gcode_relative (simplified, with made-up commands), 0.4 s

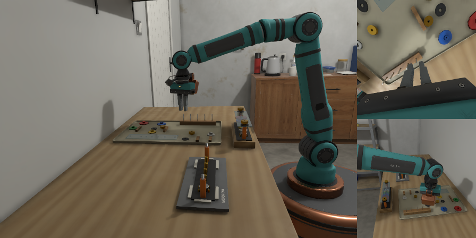R 723 -75 885, 0 0 -100, 78 -62 0, 16. Camera 871 1058 1160, -10 -96 -27, -99 12 -5

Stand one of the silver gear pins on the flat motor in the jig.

G91 G1 X0.3 Y0.8 Z-27.3 A0.0 B0.0 C0.0 S12.9
